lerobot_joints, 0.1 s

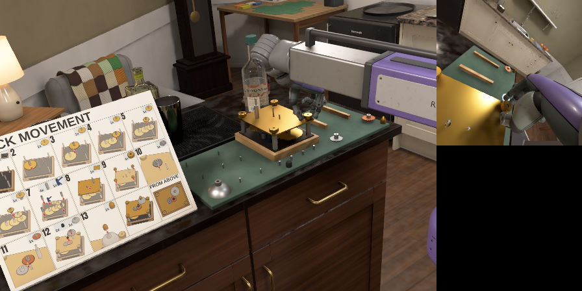R joints -29 94 174 -35 -107 106, 647 213 101, -1 0 -100, 12 -99 0, 24, tips 15 28 122, 24 67 123, 6 67 123, -7 28 66, -17 30 58. Torso joints 710. Base. Camera -411 626 599, 88 -13 -45, -21 -97 -12
{"j1.pos": -29.3, "j2.pos": 93.7, "j3.pos": 174.4, "j4.pos": -35.4, "j5.pos": -106.6, "j6.pos": 105.9, "grip.pos": 26, "thumb_x.pos": 14.8, "thumb_y.pos": 28.0, "thumb_z.pos": 121.7, "index_x.pos": 24.2, "index_y.pos": 67.4, "index_z.pos": 122.7, "middle_x.pos": 5.6, "middle_y.pos": 67.1, "middle_z.pos": 123.1, "ring_x.pos": -7.5, "ring_y.pos": 27.8, "ring_z.pos": 66.3, "little_x.pos": -17.1, "little_y.pos": 30.0, "little_z.pos": 57.9, "t1.pos": 710.0, "forward.pos": 0.0, "left.pos": 0.0, "turn_left.pos": 0.0}

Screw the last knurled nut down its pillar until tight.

{"j1.pos": -29.4, "j2.pos": 93.7, "j3.pos": 174.3, "j4.pos": -35.5, "j5.pos": -106.3, "j6.pos": 105.4, "grip.pos": 30, "thumb_x.pos": 14.9, "thumb_y.pos": 26.5, "thumb_z.pos": 121.8, "index_x.pos": 24.2, "index_y.pos": 69.5, "index_z.pos": 122.7, "middle_x.pos": 5.6, "middle_y.pos": 70.1, "middle_z.pos": 123.1, "ring_x.pos": -7.5, "ring_y.pos": 27.8, "ring_z.pos": 69.3, "little_x.pos": -17.1, "little_y.pos": 31.0, "little_z.pos": 62.9, "t1.pos": 709.9, "forward.pos": 0.0, "left.pos": -0.1, "turn_left.pos": 0.0}
